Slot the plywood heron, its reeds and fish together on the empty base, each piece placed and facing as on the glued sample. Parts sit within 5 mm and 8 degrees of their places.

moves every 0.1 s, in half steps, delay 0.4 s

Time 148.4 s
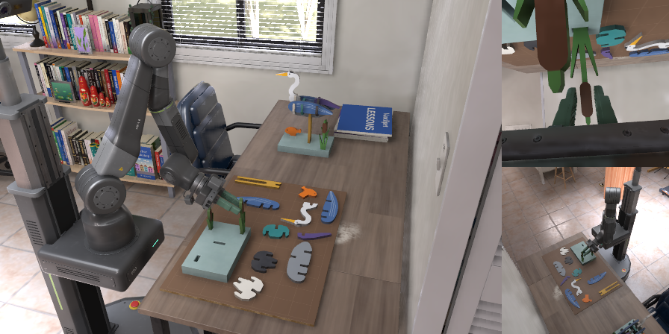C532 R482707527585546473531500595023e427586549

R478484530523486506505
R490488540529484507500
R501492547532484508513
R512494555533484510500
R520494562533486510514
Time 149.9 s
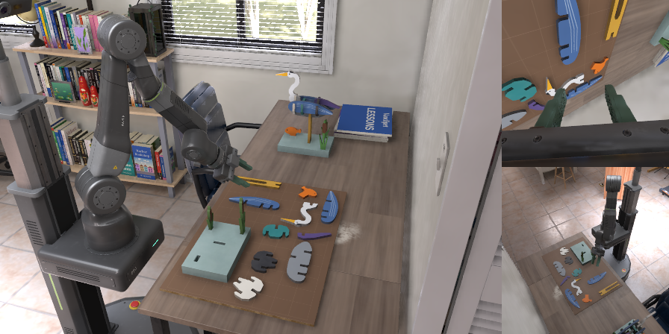C532 R490703567566569530514449585052e411577538

R520502541502494517500
R529504555502490524500
R534510563498488530500
R535516561493488533500
R531520554490488533500
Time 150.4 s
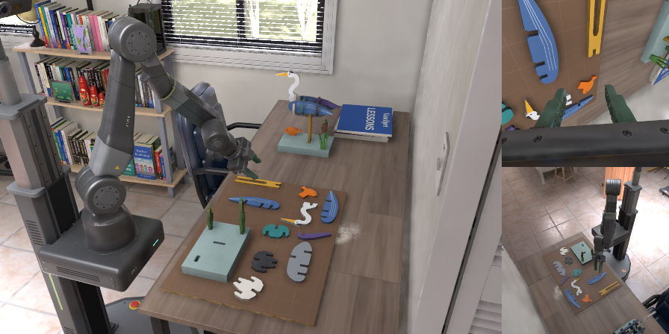C532 R496703578552577538517447583052e416580541

R526522545488490532500
R523526538486492533500
R519530531485492531500
R515534524485494531500
R511536517483496532500
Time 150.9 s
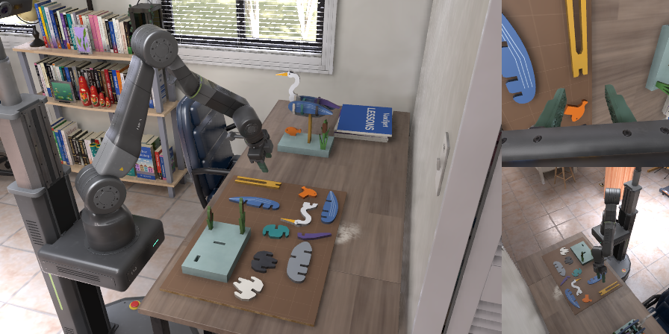C532 R505708594524590537523458588052e428587549

R509538513483496532500
R505536509483498532500
R502534504482502530500
R497532499483504527500
R496526497488502520500
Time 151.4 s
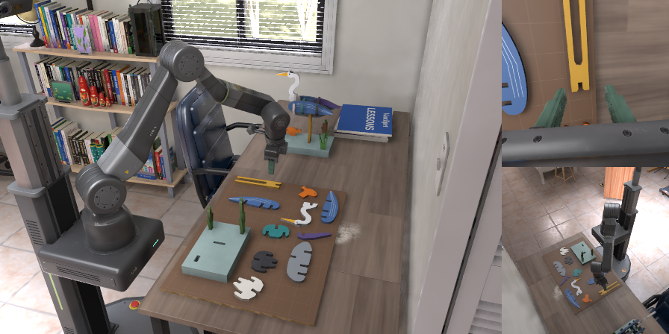C532 R510717601494597523527479594052e443601560

R496512497494500510500
hold
hold
hold
R498514501
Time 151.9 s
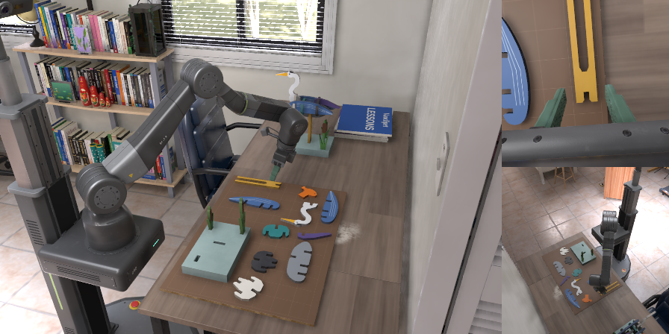C532 R511726602471595510531500595052e455617567

R496528502
R496534502
R496530500
R497524499
R497520499
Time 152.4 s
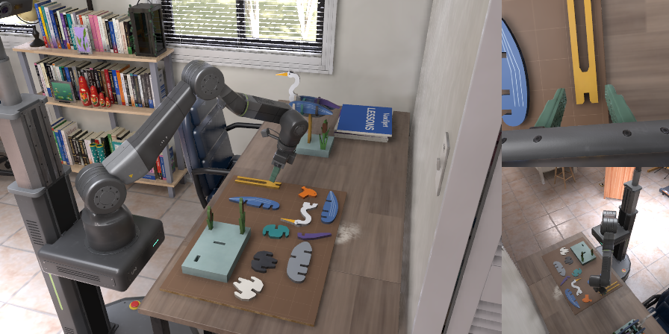C532 R510728602470595510531500595052e456618568

R499514498
R499508498
hold
hold
R497498499502500499460
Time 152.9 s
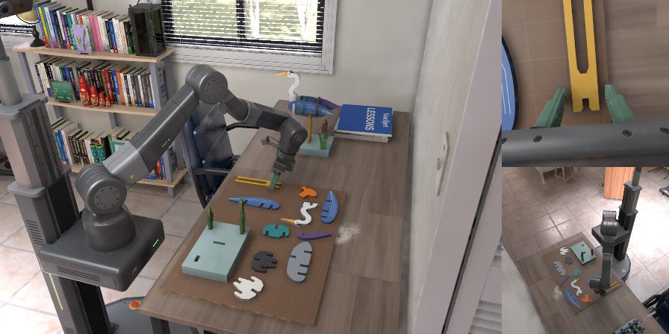C532 R510735602470595509531500595052e458622570

R497498499502500499460
R499498498499500498460
hold
R498498501500500500463
hold
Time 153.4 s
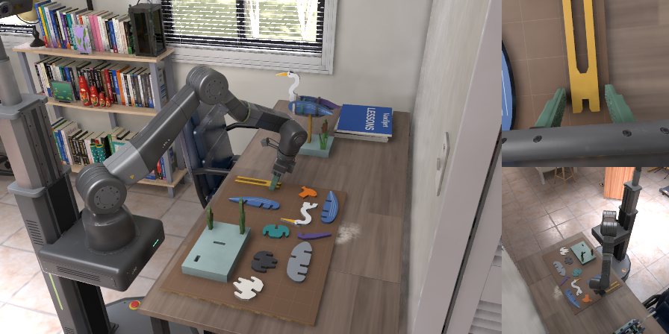C532 R510736602471595510531499595052e459623570

R497498499
hold
hold
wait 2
R498480496497502499500
R499462494494506497500
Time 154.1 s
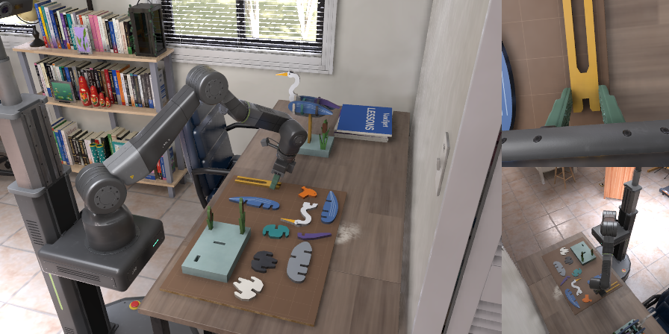C532 R510736602471595510531500595035e458623570

R498450488485514492500
R498448479477518487500
R495444471472520486500
R493442465472522486500
R489442458472522486500
R486442453472522486500
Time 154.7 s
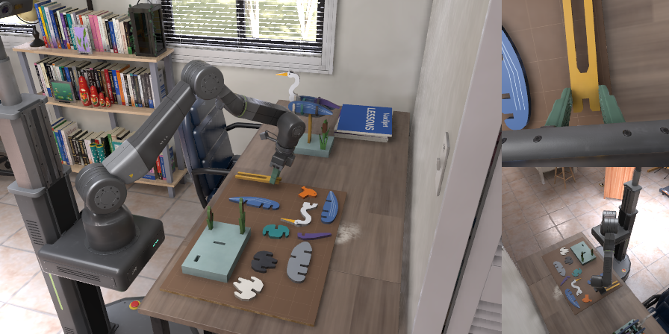C532 R510728601475597504538506593035e455618569

R482444450472522486500
R479448448473522487500
R476454443473522487500
R474458439472522486500
R470460437472520486500
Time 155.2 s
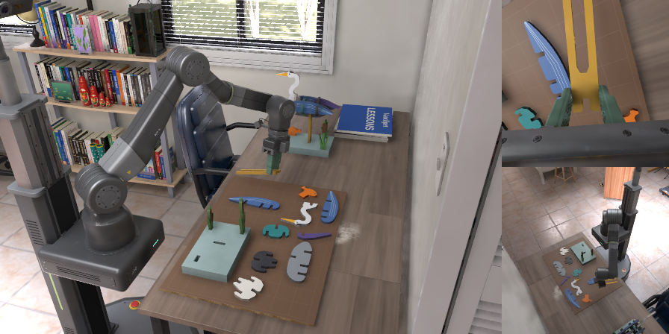C532 R508713590487598482557522579035e446607567

R467464434472520486500
R466468432472522486500
R465470430472522486500
R462472430473522487500
R459474429473522487500
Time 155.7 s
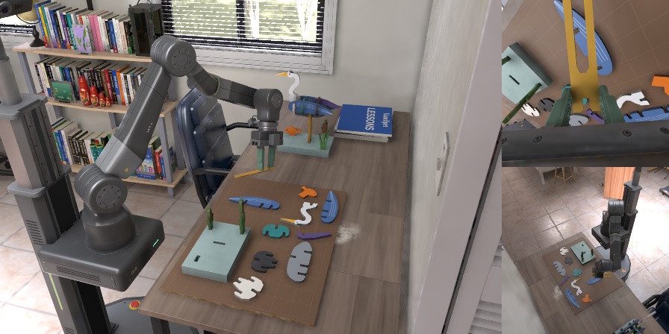C532 R501702574494591460575531559035e437598563

R458476427473522487500
R457478428472522486500
R457480428472522486500
R455482429472522486500
R455484429473522487500
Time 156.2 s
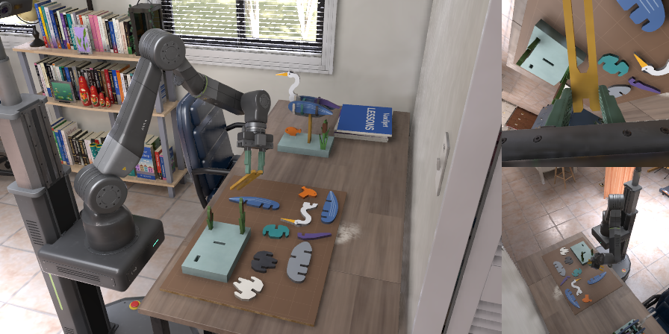C532 R492694555494579439589532533035e431592558

R455486429473522487500
R456488431473522487500
R456488435472522486500
R456490440472522486500
R458496443473522487500
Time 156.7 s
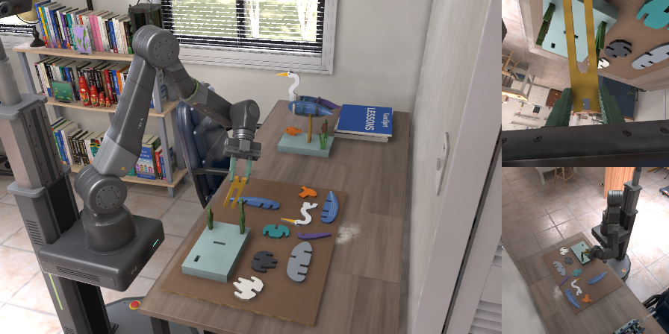C532 R480690536489562422597525507035e428589554

R464500449473522487500
R468504458473520487500
R478512471478516489500
R487516484485512492500
R494512494491508496500
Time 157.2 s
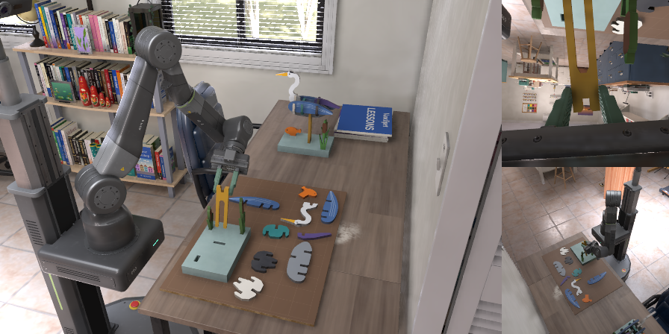C532 R469688520479543412598511482035e430589552

hold
R497500499
hold
hold
R499502498
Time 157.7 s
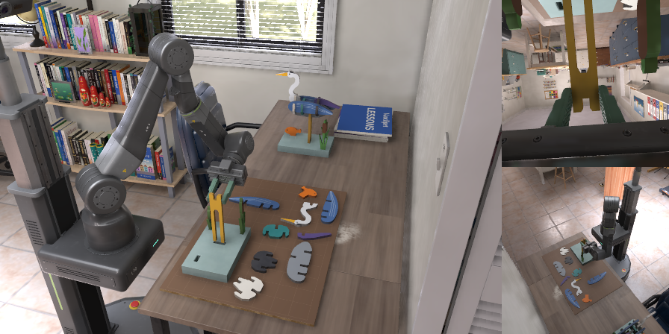C532 R465691515471530409595500469035e437594555

R499504498502498499500
R499506498
R498508496
R499510498
R499510498
R497510499
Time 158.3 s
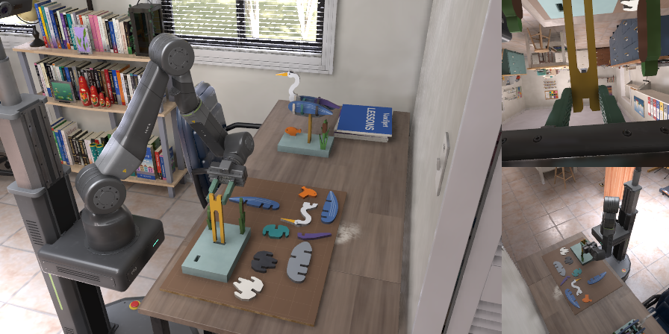C532 R465691515471531409595500470035e438594555

R497510499
R497508499
R499508498
R499510498
R499510498
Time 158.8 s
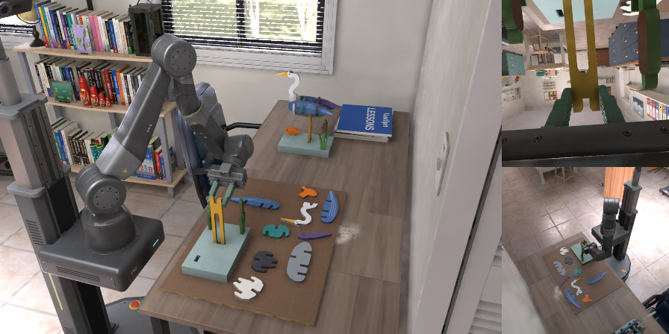C532 R465694515472531409595500470035e439596556

R497508499
R497506499
hold
hold
hold
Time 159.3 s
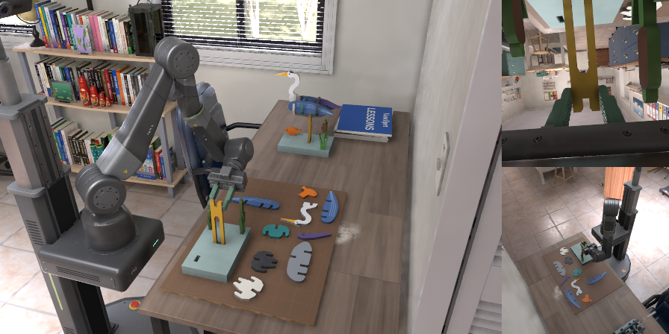C532 R465697515471531409595500470035e441598557

R497500499500500500510
R497500499500500500508
hold
hold
hold
hold
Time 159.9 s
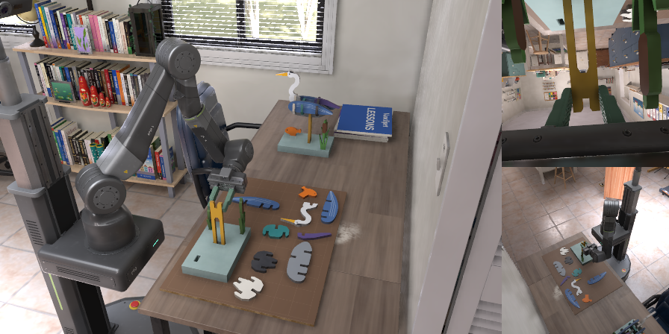C532 R465698515472531409595500470035e441598557

hold
hold
hold
hold
hold
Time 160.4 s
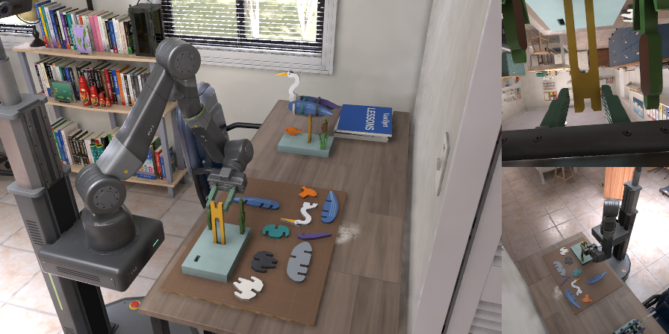C532 R465698515472531409595500470043e441598557

R503492514
R511486528502500499500
R524484528510500497500
R535482515521500493511
R548484501531500490500
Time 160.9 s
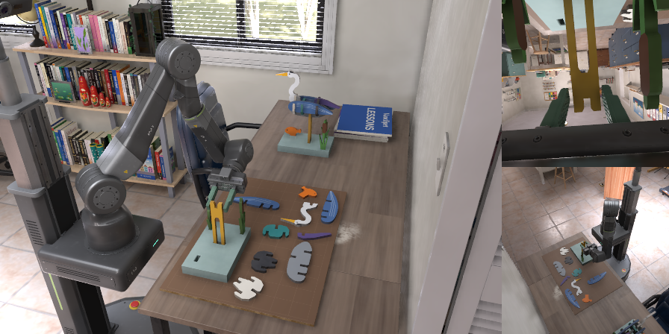C532 R465698515471531409595500470043e441598557

R560490493535500490527
R572498486535500490500
R579506482536498487533
R582516476536498487500
R583524473537500489500
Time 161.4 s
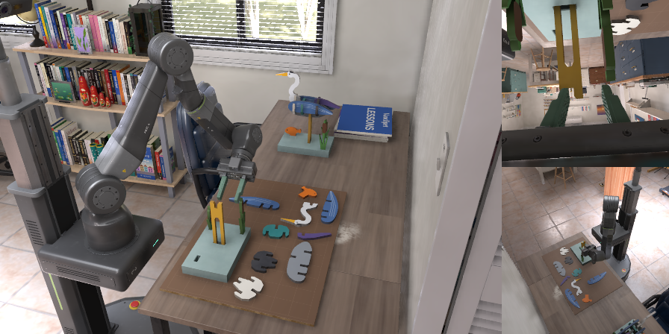C532 R474694520473548416595500470043e437594554

R585532472537500489500
R586540474536498487500
R583548473536498487500
R580554475536500487500
R572560477536500487500
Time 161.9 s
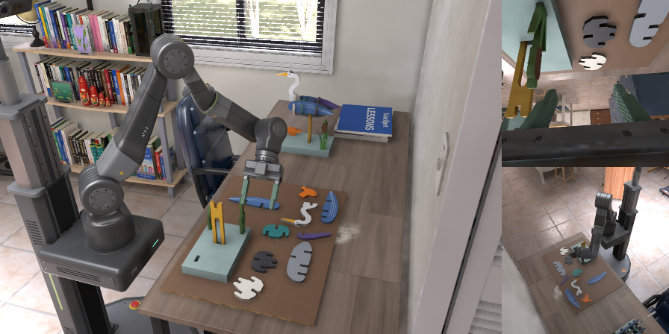C532 R497698514480575438595501470076e440592542

R565564481535498488500
R551562484533498489500
R537558489528500489500
R522548495523500492500
R511538499515500494500
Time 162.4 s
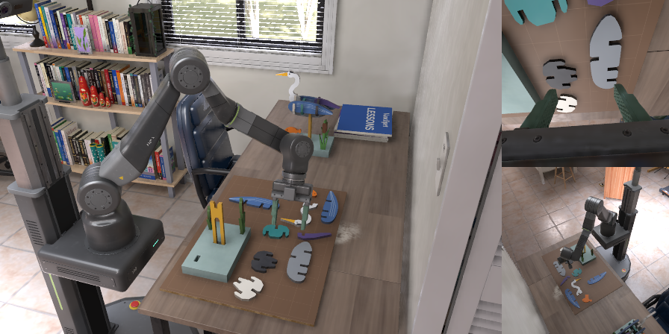C532 R519712508489593466596501470076e452599532

R504520500507500496500
R500506500504500498500
hold
R497498499
R497502499
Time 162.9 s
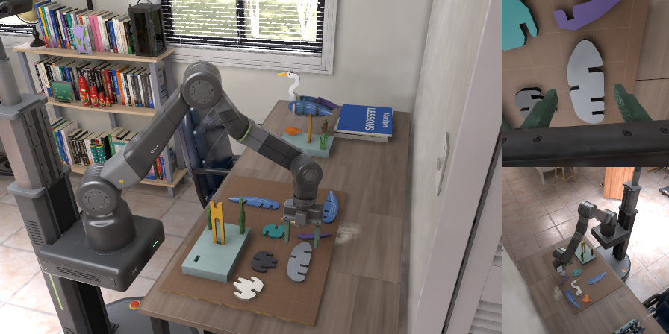C532 R527726506496599486596500471076e461606525

R498514501
R498526501
R498532501
R497530499
R497526499500498500500
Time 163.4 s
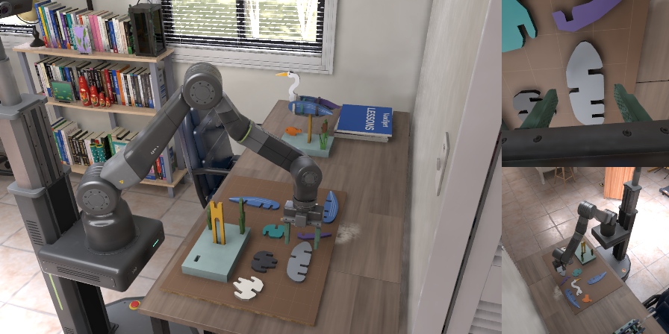C532 R527727506496599487596500471076e461606525

R497520499
R497514499
R497508499
hold
hold
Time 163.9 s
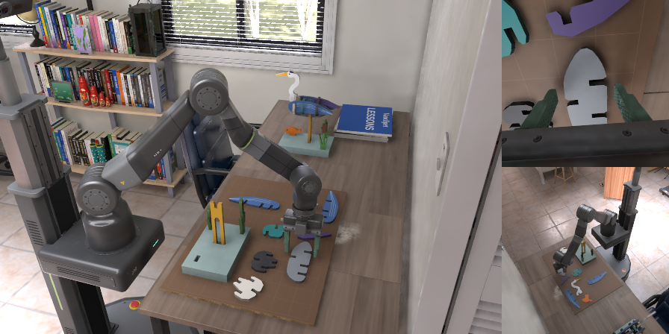C532 R527735506496599487596500472076e465610525

R500498500500500500460
R500498500500500500460
R498498501500500500460
R497498499
R497498499500500500460
R499498498500500500490
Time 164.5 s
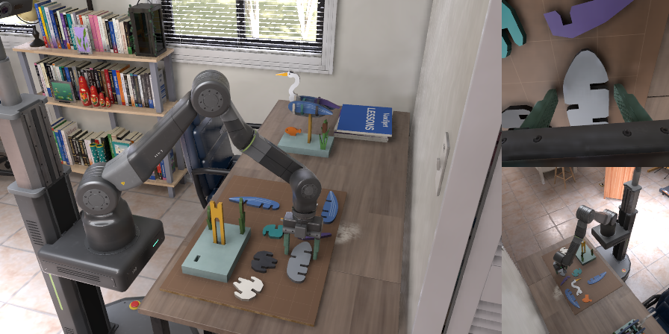C532 R527736506496599487596500472076e466612525

R499498498500500500490
R497498499500500500490
hold
hold
hold
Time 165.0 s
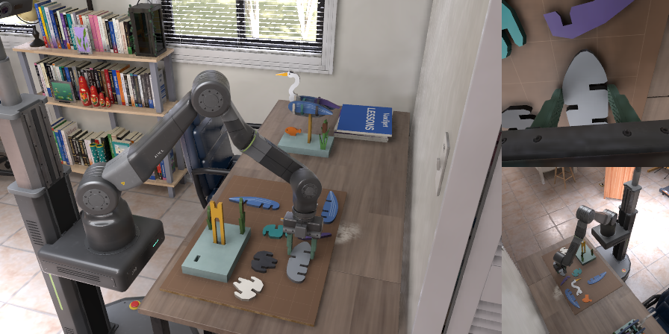C532 R527736506496599487596500472058e466612525

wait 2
R497480499
R494462501501500497500
R487450505506500490500
R480446509513498482500
R476444511518498474500
R474446512520500469500
R474446512517500468500
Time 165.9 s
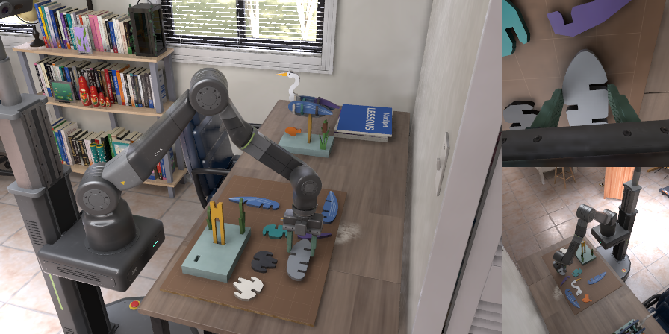C532 R526733506496599487596500472058e464609525

R473442512516498466500
R471442513513500466500
R470442512511502465500
R467442511508502464500
R465442512505502463500
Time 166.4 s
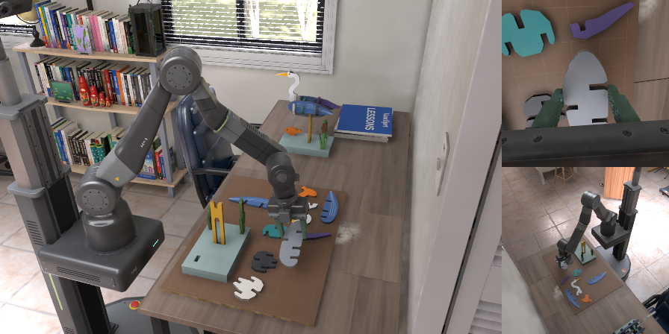C532 R521719509520598502594481471058e447593522

R465442510502504462500
R463444511501506463500
R460446510498508462500
R460448510498510462500
R458450511497512465500
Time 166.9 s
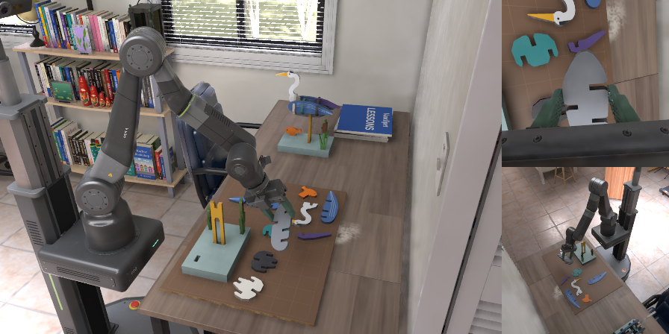C532 R513703513552585510582453468058e425581521

R456452510495514466500
R453454510495516466500
R450456509495516466500
R447460508496518468500
R446464509496520468500
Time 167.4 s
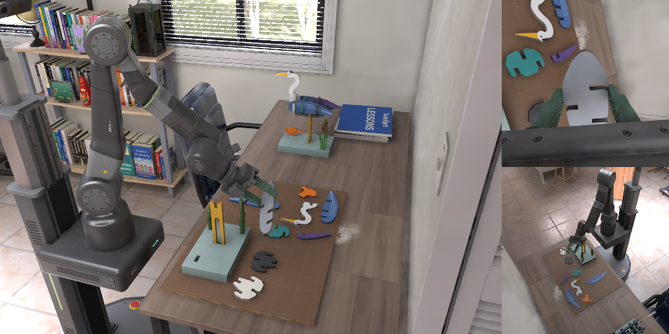C532 R502689515578562503559428463058e405574522

R441468509495522469500
R440472507493522470500
R441478505492522473500
R443486504488522474500
R451496502480520479500
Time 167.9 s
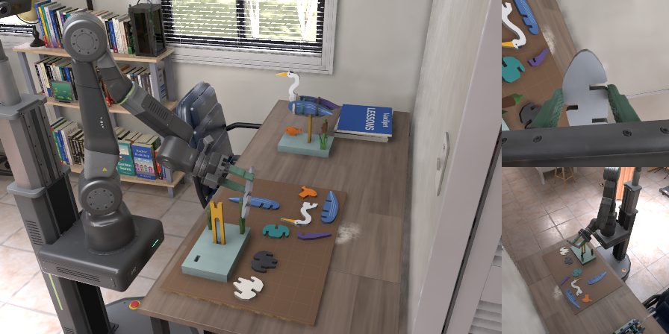C532 R488678518593536487528413459058e393572523

R460504501473520483500
R470516500469516489500
R481528499466512496500
R489544497467506506500
R493554499474502514500
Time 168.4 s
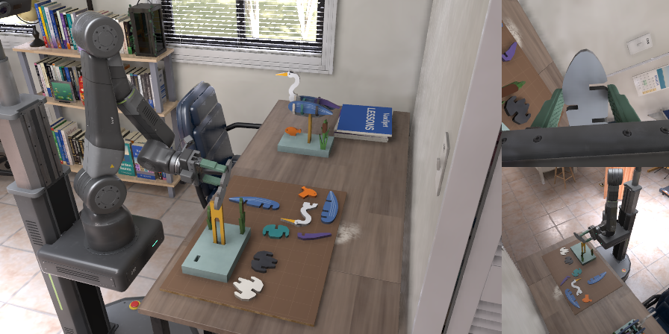C532 R472673519593510466498406467058e400574534

R495548498483502514500
R497538499490500510500
R499522498496500505500
hold
hold
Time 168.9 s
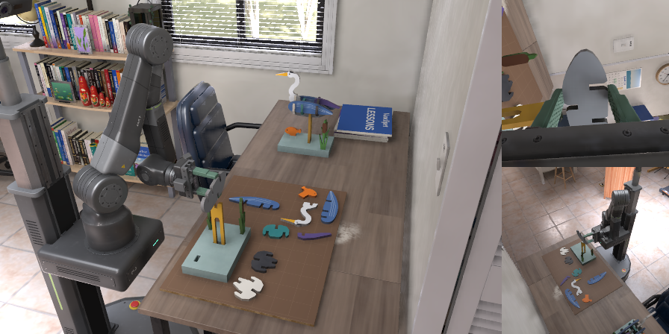C532 R467682519590499457496400495058e424590562

hold
hold
R501500497
R503502496498498501500
R501506497
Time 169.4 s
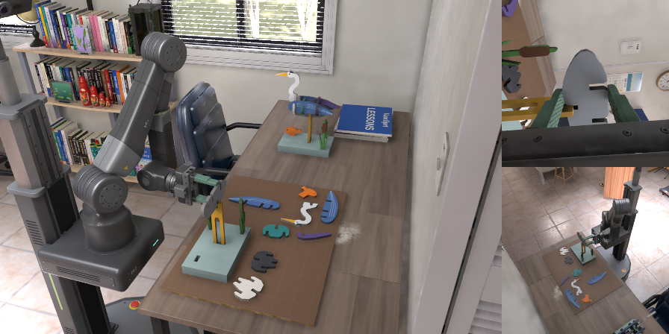C532 R467687519590501456501400500058e430597569

R499510498500500500500
R499512498
R499510498
R499510498
R499510498
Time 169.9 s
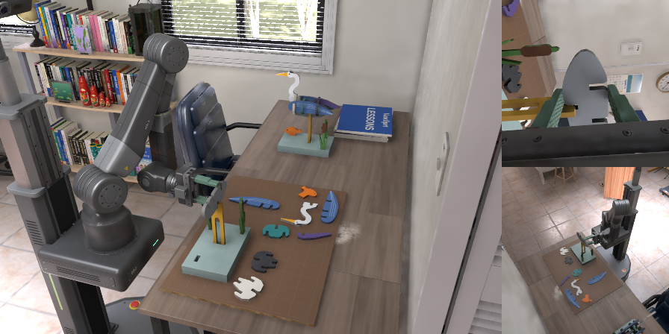C532 R467688519590501457501400501058e431598569

R499510498
R498510496
R499508498
R499506498
hold
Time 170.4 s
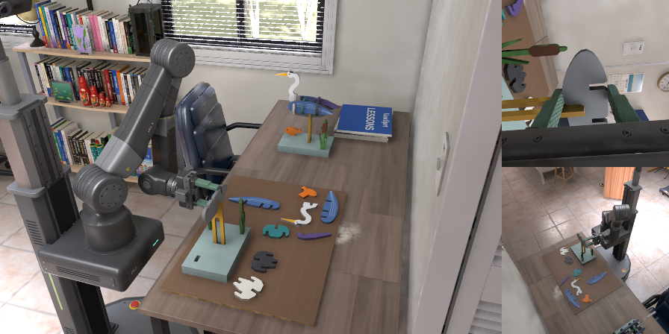C532 R467691519590501457501400500058e435603573

hold
hold
R499500498500500500510
R499500498500500500509
hold
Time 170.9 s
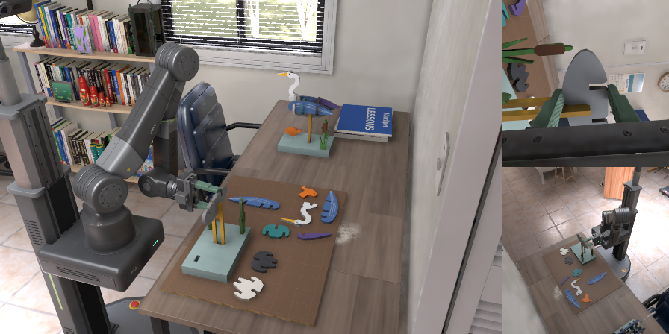C532 R467693519590501457501400501058e438607576

hold
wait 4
R484500504
R471498513
R473494526496496502500
R486490537494492506521
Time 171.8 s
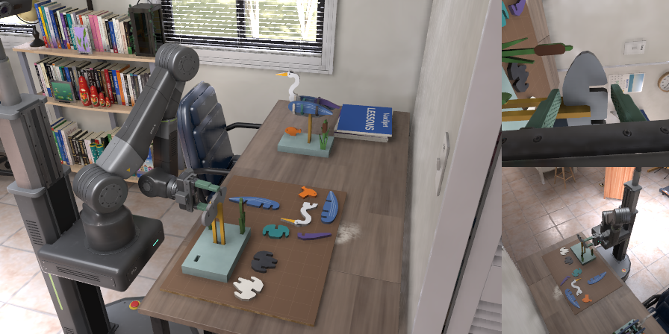C532 R467693519590501457501400501067e438607576

R504490557489488508500
R520492575485486510533
R533502587483484511500
R541510585484484513500
R547522570484484513500
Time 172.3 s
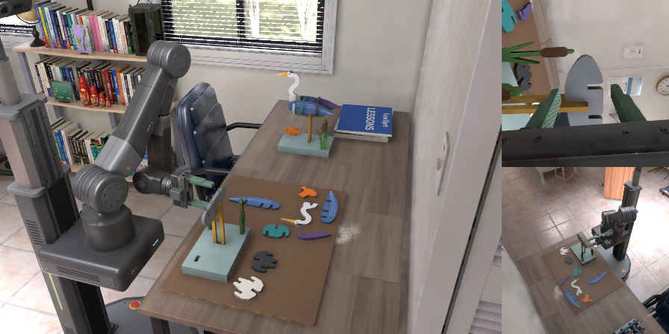C532 R463692525591501460503400503067e429605581

R549528553485484510500
R546532539487486509500
R538526527492488511500
R530512513501490518500
R526498506512490526500
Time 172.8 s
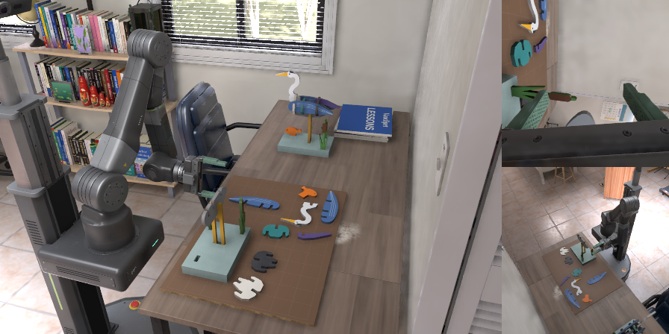C532 R471693546596506472512403519100e419596577

R531486506518488529500
R536476512518484529500
R543468516512478527500
R544464515509474525500
R545466508502472521500
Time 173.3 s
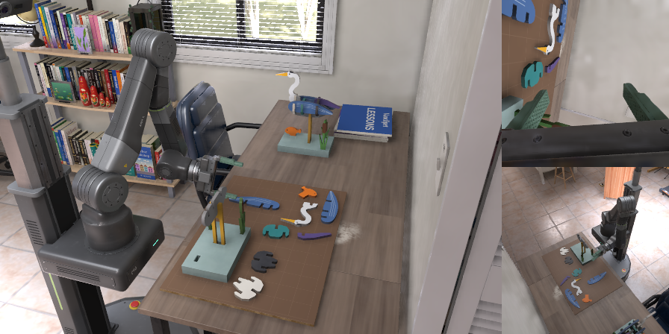C532 R482698553596520482524406524100e421593569

R544468501500470521500
R543474491495468521500
R538480482493468520500
R533488473490470519500
R530494468490470519500
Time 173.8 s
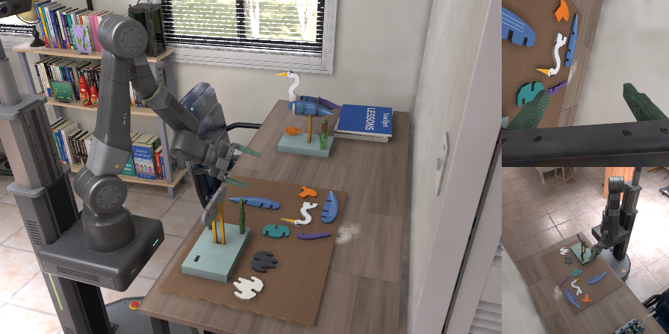C532 R493691556590543503541412522100e409577540

R527500462488472520500
R522506456488472520500
R518512454489474522500
R515516451490476524500
R509524450489476526500
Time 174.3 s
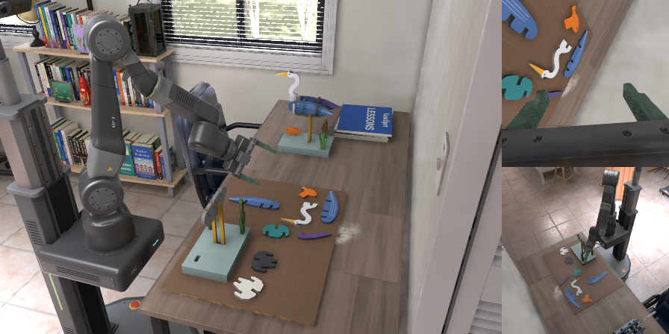C532 R504686551577560524548422541100e405574528

R505526447490476528500
R500530445490478528500
R496532446490480528500
R492536447491482530500
R490538448492482532500
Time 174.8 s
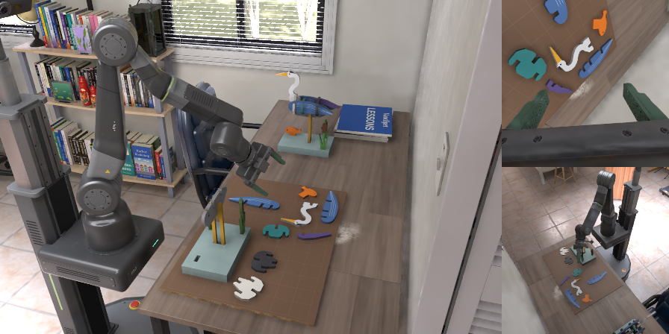C532 R509689539555577533550438560100e412576523

R488540448492482532500
R486542449492482532500
R483542452492482532500
R482542453492484532500
R481542456494484531500
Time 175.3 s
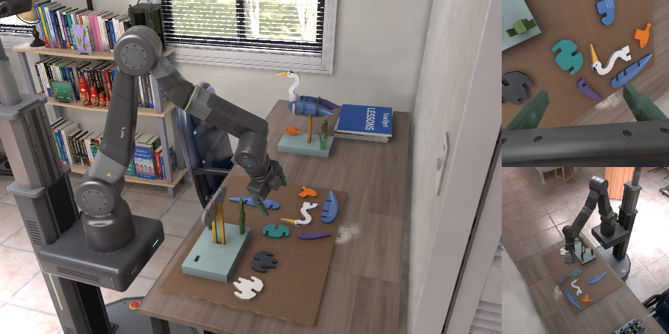C532 R508699524525591534552458575100e427581519

R481540456495484532500
R481540460495482532500
R480538463495482532500
R482536467494482531500
R483534473496480530500
